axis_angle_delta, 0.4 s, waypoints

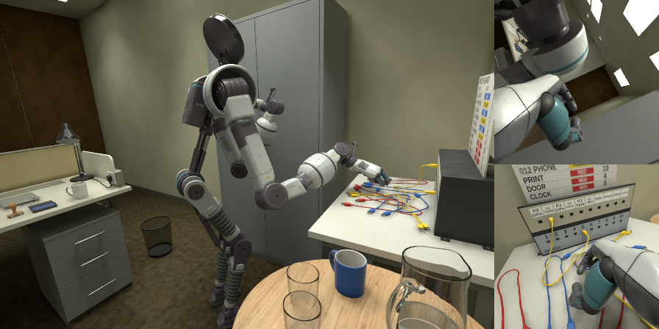R 702 -458 825, 64 -5 -76, -6 -100 1, 9, tips 24 37 133, 26 80 136, 9 54 93. L 314 237 1276, 17 97 18, 98 -18 1, 7, tips 24 -39 133, 26 -78 136, 9 -54 93. Base. Camera -336 -1247 1251, 38 89 -24, 91 -40 -7

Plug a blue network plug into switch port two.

right position: 2.8 -5.4 3.0; rotation: -0.06 -0.80 0.59 3.1; gripper: 1.8; thumb: 0.0 -0.6 0.0; index: -0.1 0.5 0.0; middle: 0.0 0.0 -0.1
left position: 0.0 0.0 0.0; gripper: 0.7; thumb: 0.0 0.0 0.0; index: 0.0 0.0 -0.1; middle: 0.0 0.0 -0.1
base: 0.0 0.0 0.0
